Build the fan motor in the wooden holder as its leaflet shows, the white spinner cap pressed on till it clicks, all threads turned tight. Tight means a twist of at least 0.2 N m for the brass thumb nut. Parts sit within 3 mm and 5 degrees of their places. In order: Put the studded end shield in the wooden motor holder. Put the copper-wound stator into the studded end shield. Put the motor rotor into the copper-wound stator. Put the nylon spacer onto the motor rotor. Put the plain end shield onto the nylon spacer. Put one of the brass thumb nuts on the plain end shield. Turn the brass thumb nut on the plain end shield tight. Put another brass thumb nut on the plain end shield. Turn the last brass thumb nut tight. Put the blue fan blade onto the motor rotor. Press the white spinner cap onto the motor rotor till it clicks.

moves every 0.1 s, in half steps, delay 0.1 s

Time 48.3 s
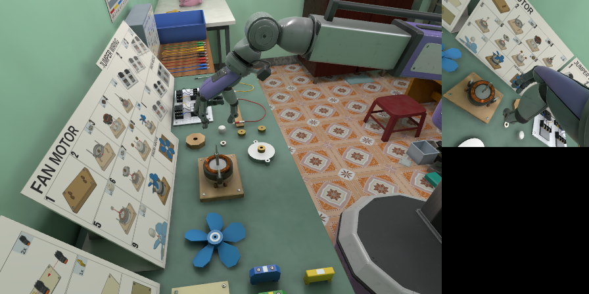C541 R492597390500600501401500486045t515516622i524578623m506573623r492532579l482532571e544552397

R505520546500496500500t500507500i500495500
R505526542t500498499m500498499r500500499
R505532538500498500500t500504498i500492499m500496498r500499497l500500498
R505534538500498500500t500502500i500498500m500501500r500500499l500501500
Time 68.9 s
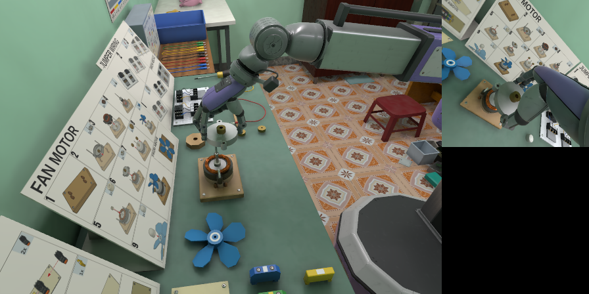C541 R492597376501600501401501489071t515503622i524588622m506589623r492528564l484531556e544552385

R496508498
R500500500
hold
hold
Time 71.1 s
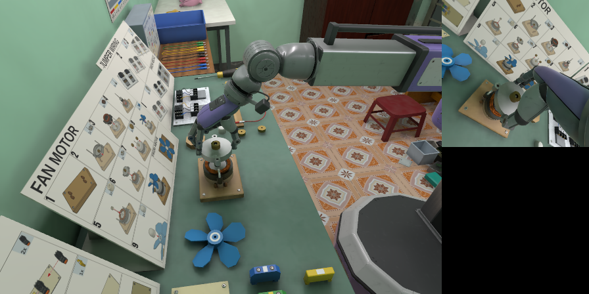C541 R490607374500600501401500489071t515503622i523589623m506589623r492529564l483531556e542560383

R502508500
R502508502
R502508502
R500508502
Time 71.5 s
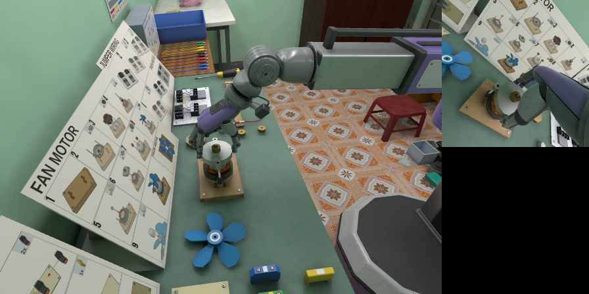C541 R490610374500600501401500489071t515503622i523589623m506589623r492529564l483531556e542562383

R502508502
R502508502
R502510502
R502510500
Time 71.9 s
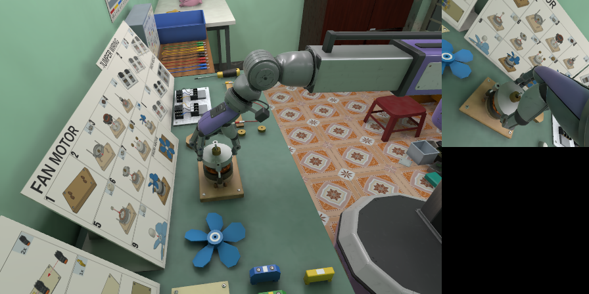C541 R490612374500600501401500489071t515503622i523589623m506589623r492529564l483531556e542564383

R502510502
R502508502
R500508502
R500508500
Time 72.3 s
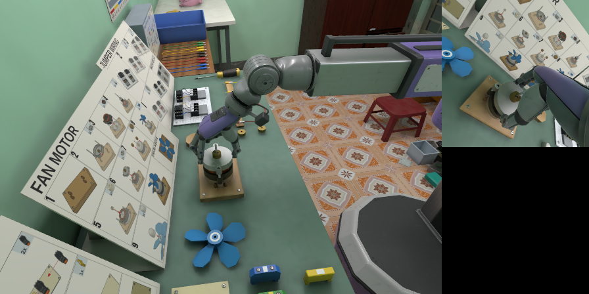C541 R490614374500600501401500489071t515503622i523589623m506589623r492529564l483531556e542566383

R502508502
R502508502
R502508502
R502510502
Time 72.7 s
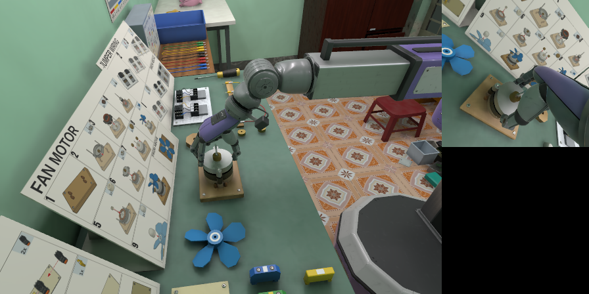C541 R490617374500600501401500489071t515503622i523589623m506589623r492529564l483531556e542568383

R502508502
R502498502
hold
hold
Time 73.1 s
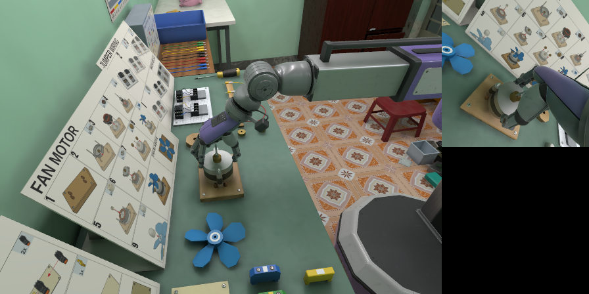C541 R490618374500600501401500489071t515503622i523589623m506589623r492529564l483531556e542569383

hold
Ri499485500m500490499
hold
Rt501524498i499486500r500500499
Rt501512500i499494501m500495500
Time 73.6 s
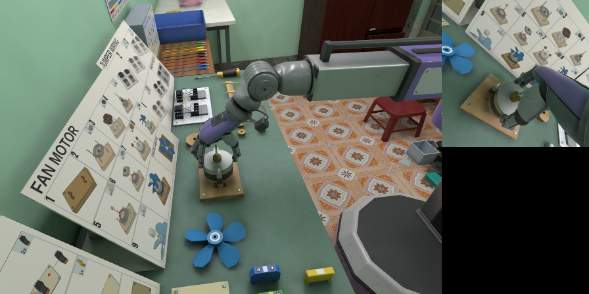C541 R490618374500600501401500489071t515503622i524589622m506589623r492529564l483531556e542569383

Rt500499500i499500500m501500500r499500500l499500500
Ri500501500m500501500r499500500l500500499
Rt500499500r500500499l501500500
Rt500499500i500501500m500501500r501500500l501500500
Rt500499500i500501500m500502500r500500501l500500501
Rt500495500i499505499m500506500r500500502l500500502
Rt500494500i500506499m500507500r499501505l500500505
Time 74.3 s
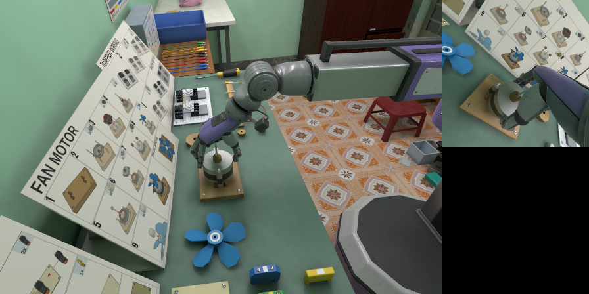C541 R490618374500600501401500489077t515500622i524592622m506592623r492529565l483531556e542569383

Rt500496500r500501505l500500507
Rt500500499i500502500l500500510
R500488500t500502500r500502508l500500505
R500472500t500499500l500501508
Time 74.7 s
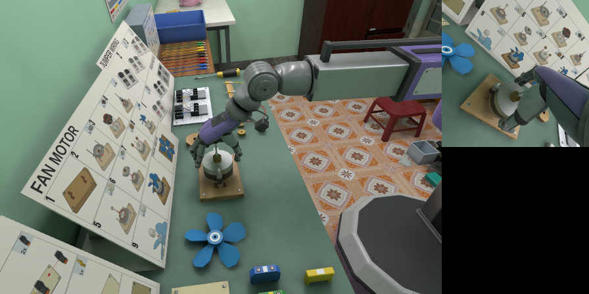C541 R490618374500600501401500489086t515496622i524597621m506598623r492530571l482531564e542569383

R502450502t500502500i500497501m500496500r499501506
R502430502t500506500i500493502m500493500l500501505
R506424512t500510500i500490502m500490500
R513430528498496500500t500511500i500489501m500489500
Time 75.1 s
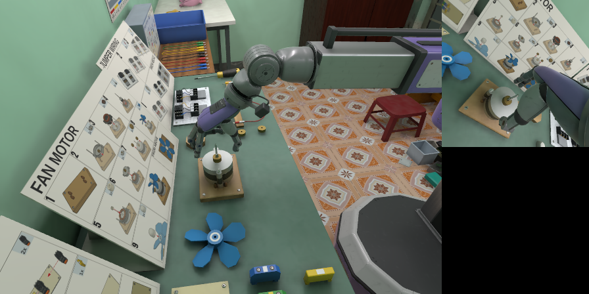C541 R490607374500600501401500489078t515500622i524593622m506593623r491531578l482532570e542561383

R521448550498492500500t500511500i500489501m500489500
R527470567500490500500t500509500i500490500m500489500r500500499
R532494577500488500500t500507500i500491500m500495500
R534512583500486500500t500506500m500495500
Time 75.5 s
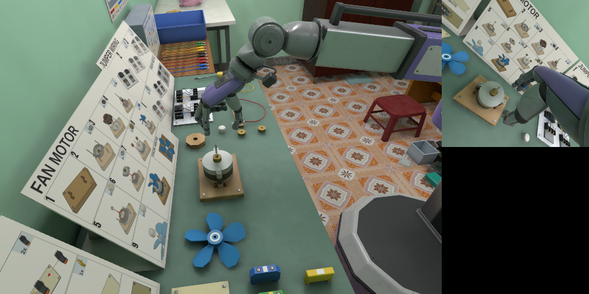C541 R494598385500600500401500484053t515512622i523580623m506580623r491531579l482532570e545552392

R534526585500486500500t500506500i500499500m500496500
R536534587500488500500t499500500i500498500m500498500
R534538583500488500500t500503499i500496499m500495499r500500498l500500499
R534540581500488498500t500498500i500499500m500499500r500500499l500501501
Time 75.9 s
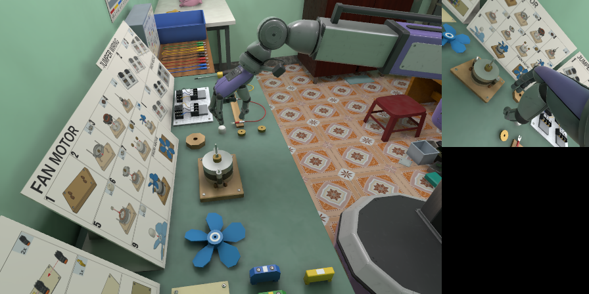C541 R501604402499600500403499474044t515517622i523575623m506576623r491531579l482532570e552557409

R532542577500488498500t500502500
R529546575500488500500t500503500i500499500m500499500
R523554558500492500500t501513497i500494499m500494498r500499497l501500498
R515564532500496500500t500502500i500501500m500501500r500500499l500500501
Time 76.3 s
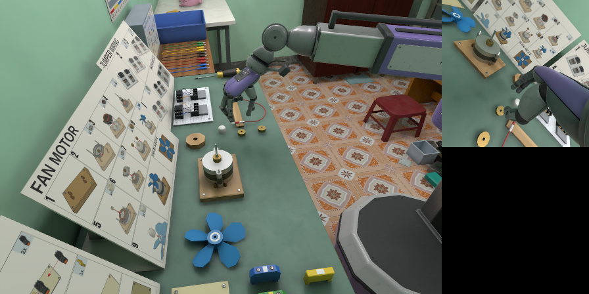C541 R507613418499600500406499466040t515519622i523574623m506574623r491531578l482532570e556565424

R506562512
R502550502m500504501r500500501l500500502
R502532500
hold
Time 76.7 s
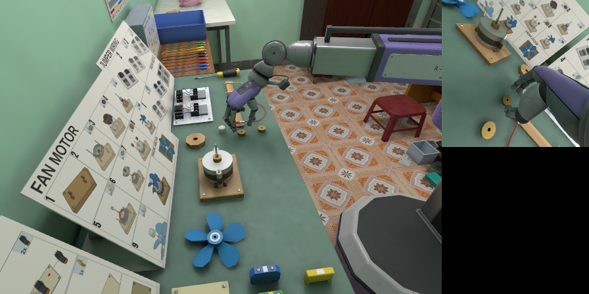C541 R508625420500600500406499465039t515521622i524575623m506575623r491531578l481532570e558575428

hold
hold
R500500500
R500504500
R500508502500498500500
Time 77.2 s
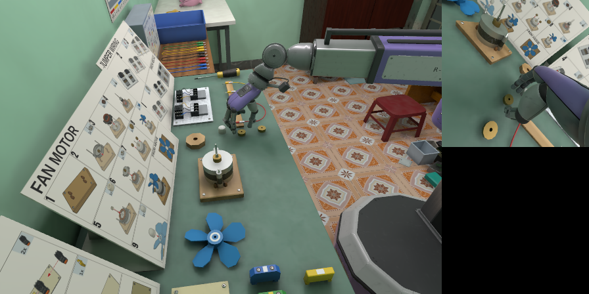C541 R508626420500600500406500465040t515520622i524575623m506575623r491531579l482532570e558576428

R500510502
R500510500
R502510500
R502510500
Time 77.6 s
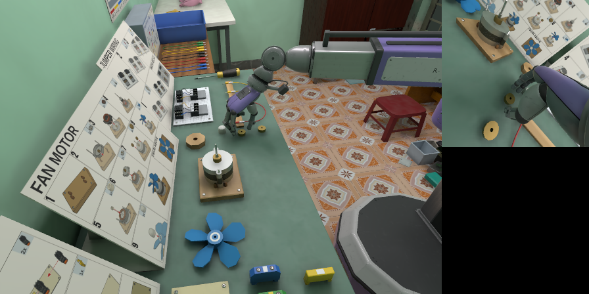C541 R508629420500600500407500464040t515520622i524575623m506575623r491531579l482532570e557578428

R502510500
R500506500
hold
Rt500502500i500499500
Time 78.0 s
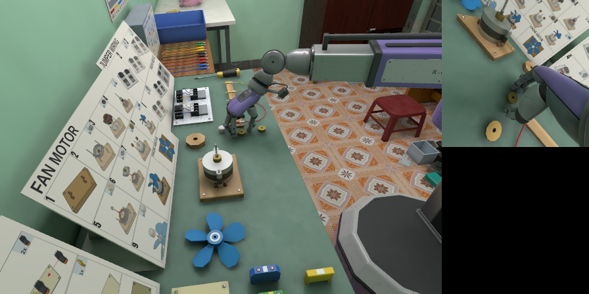C541 R508631420500600500407500464040t515520622i524575623m506575623r491531579l482532570e557580428

Rt500505500i500495500m500496500
Rt500508500i500492500m500493500
Rt500511500i500489500m500490500
Rt500511500i500489499m500489500
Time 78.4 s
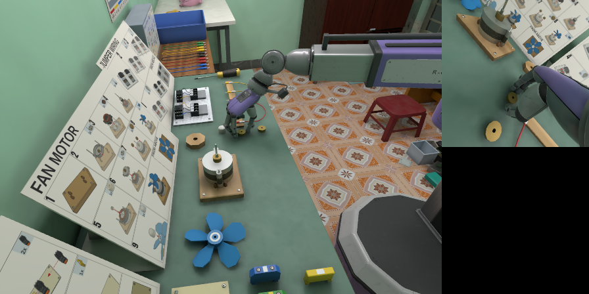C541 R508631420500600500407500464029t515526622i524570623m506570623r491531579l482532570e557580428

Rt500504500i500493499m500495500
Rt500499500i500499500m500495500
Rt501506498i499497500m500499499r500500499
Rt501513496i499495499m500496498r500499496l501500497
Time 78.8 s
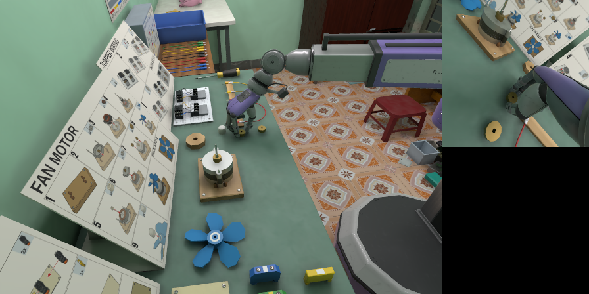C541 R508631420500600500407500464020t515529623i524565623m506563623r491531579l482532570e557580428

Rt502516494i499492498m500496497l502499496
Rt501512496i499493499m500496498r500499496
Ri499492498m500495498r500499496l502500496
Rm500494498r500499496l502500496
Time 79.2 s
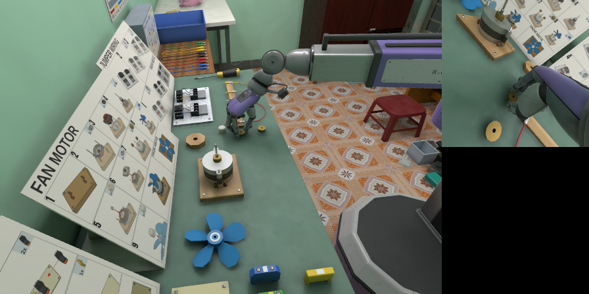C541 R508631420500600500407500464018t515532622i524565623m506564622r491530575l483531567e557580428

Rt501511496r500499496
Rt502512496r500499496l501499496
Rt502513496r500499496l500499496
R502494500r500499496
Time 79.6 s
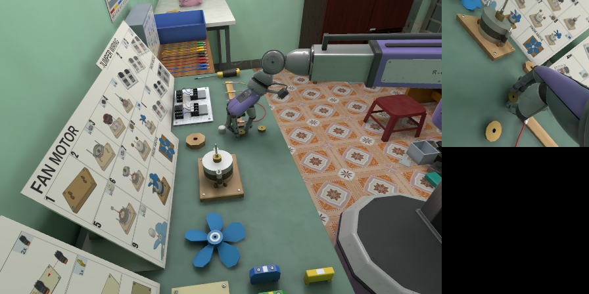C541 R508631420500600500407500464018t515531622i524564623m507563622r492529571l484531561e557580428

R502480500t502514496i498492499r500499496l500500497
R502460500m499494498r500500496
R500432500i498491498r500500496
R496414494500502500500t502514495l500501499
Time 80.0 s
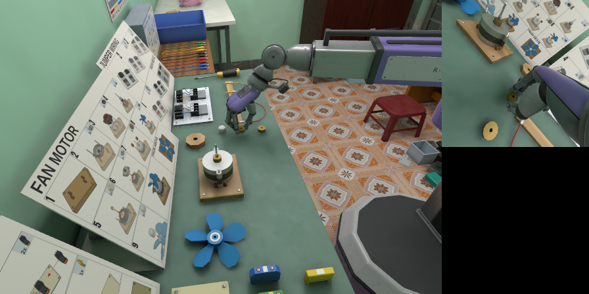C541 R508626420500600500407500464018t515531622i524564623m506563622r492528567l483530558e558577428

R483414468500508500500
R471428443500512498500t503516495i499490498m500493498r500500497
R460440423500516500500
R456450415500518500500
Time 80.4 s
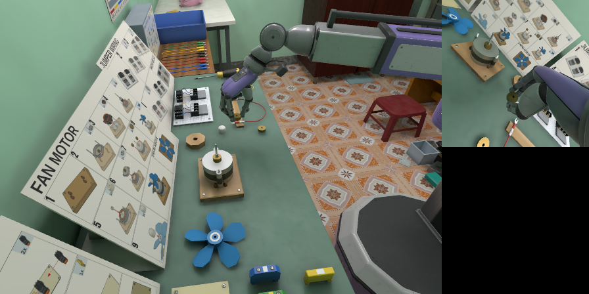C541 R504610412500600500405500470017t515531622i524564623m506563623r492528565l483531556e555563422

R456454413500518500500r500501498
R456456413500518500500
R456460413500520502500
R458472419498518502500
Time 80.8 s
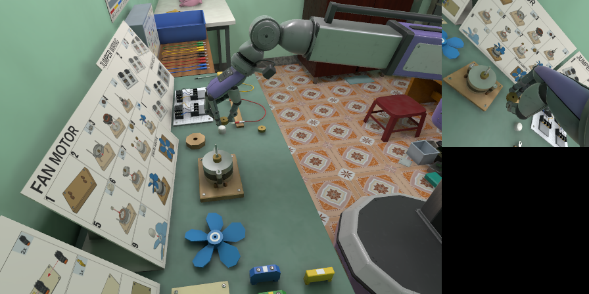C541 R494600394501600501401501483017t515531622i524563623m506562623r492529564l483531556e547555404

R473512449500510502500
R490550480500504500500
R500556498
R504540500
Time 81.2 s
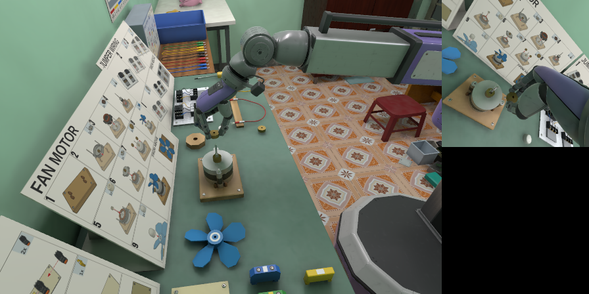C541 R489605385501600500400501490017t515531622i524563623m506562623r492529564l483531556e541556393

R504520502
hold
hold
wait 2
R500500502
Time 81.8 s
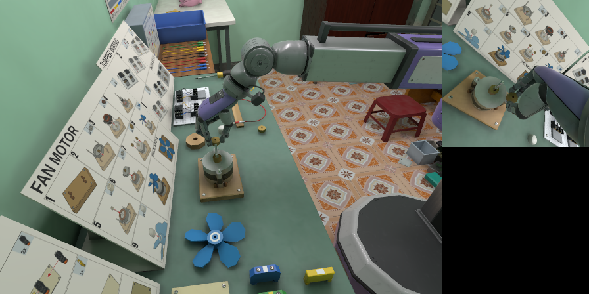C541 R489609385501600500401501490017t515531622i524563623m506562623r492529564l483531556e542561393

R500502502
R500502502
R502502502t501516494m500495498
R502506502
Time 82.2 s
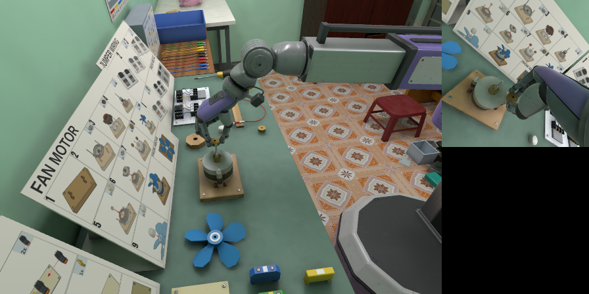C541 R489610385501600500401501490017t515531622i524563623m506562623r492529564l483531556e541562393

R502508502
R502508502
R502508500
R502510500
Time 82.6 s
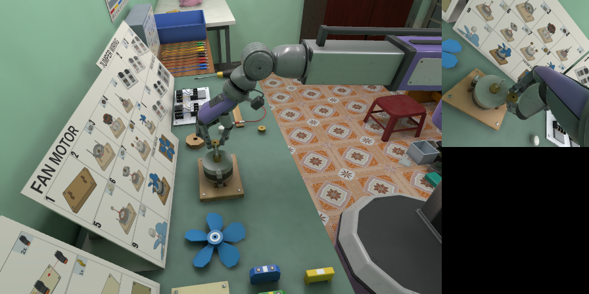C541 R489612385500600500401501490017t515531622i524563623m506562623r492529564l483531556e541564393

R502508502
hold
R502498502
hold
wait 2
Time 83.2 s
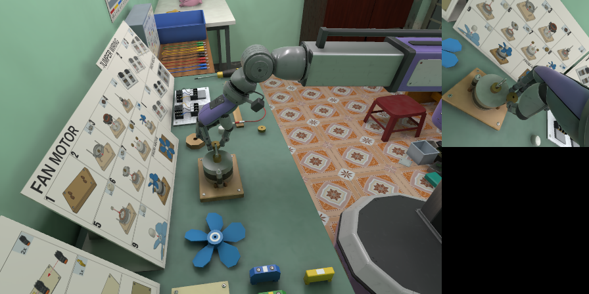C541 R489613385500600500401500490017t515531622i525563623m506562623r492529564l483531556e541565393

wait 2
R502498502500538502500
R502498502500576502500
R502498500500594502500
R500498500500594500500t504516495i497491498
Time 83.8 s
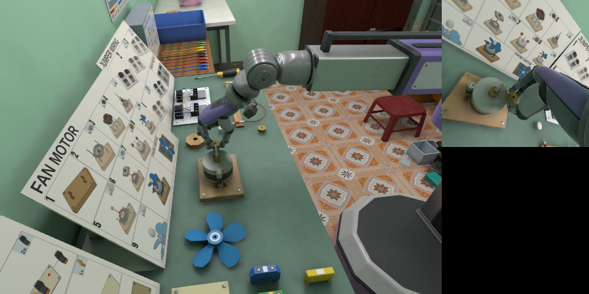C541 R489613385500600500403500523017t514531622i525563623m506563623r492529564l483531556e542565387

R500498500502594500500
R500498502502588500500t504512496i498493498m500495498r500500499
R500498502502558500500t501505499i500498500m500499500
R500498500502512500500t499500500i501500500m500501500r499500500l499500500
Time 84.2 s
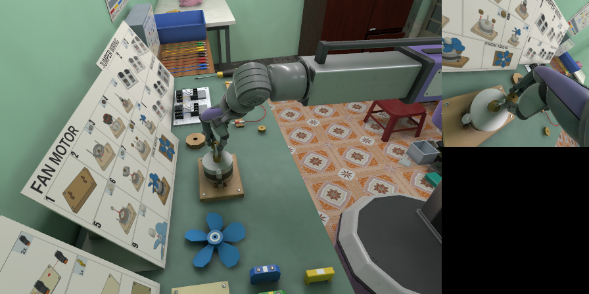C541 R489613385499600500435500576018t514530622i524563623m506562623r492529564l483531556e536565372

R502498502500456498500i501501500r499500500l499500500
R502498502500414498500t500500499m500501500r500500499l501500500
R502496502500392500500t500499499i500501500m500501500r501500500l501500500
R502496502498386502500t500497499i500503500m500504500r501500501l501500501
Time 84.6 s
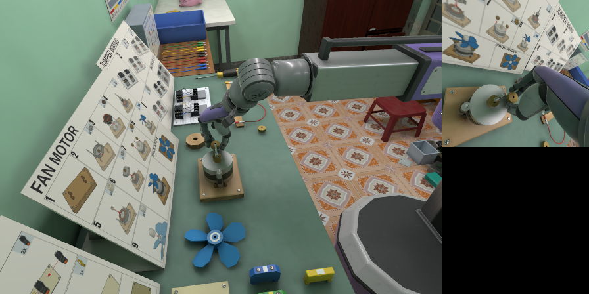C541 R489613385501600501412501548021t514529622i525564623m506564623r492529564l482531556e539565376

R502496504498386502500t500494500i500507500m500507500r500500503l500499504
R502496504498386502500t501496500i499505500m500506500r499501506l500499507
R500496504498386502500t501498501m500503500l500500506
R500498504496386500500t501503500i499494500m501497500r499502511l500502512
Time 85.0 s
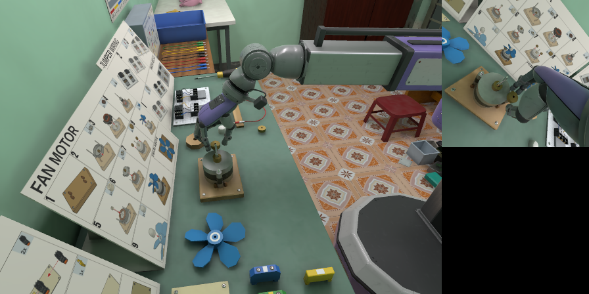C541 R490613385500600502405501470031t514524622i524570623m506571623r492529569l482530560e541564394

R500498502496386500500t501506500i500492500m501495500
R500498502496394500500t500506500i500492499m500495500
R500500502496430500500t500505500i500498500m500494500
R500500502498476500500t500504500m500495500
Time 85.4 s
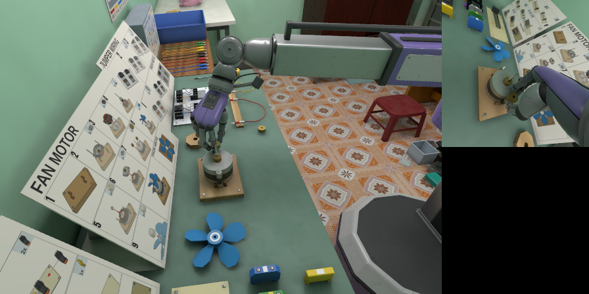C541 R489613385499600501451500413021t515529622i524565623m506566623r491531579l482532570e527565408

R502500502500538498500t500502499i499497499m500499499r500500499
R504500500500588498500t501507498i499493499m500497498r500500497l500500499
R504498500500610500500t501513495i498490498m499494497r500499496l501499496
R502498500500616502500t502514495i498490498m500493497r500499496
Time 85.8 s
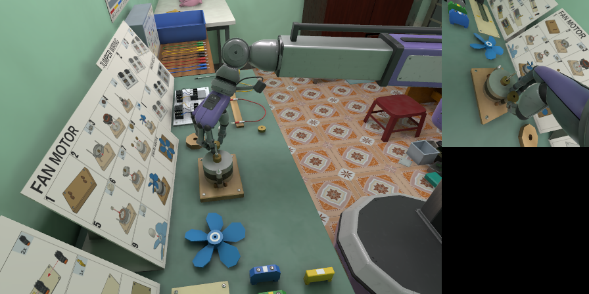C541 R489613385501600500424501435019t514531622i524565623m506565623r491531578l482532570e530565407

R502498500500614502500t502514495i498490497m500492497r500499496l502499496
R502498500502614502500m500493498r500499496l502500496
R500496500502614502500i499490498r500499496l502500496
R500496500502616502500r500499496l501499496
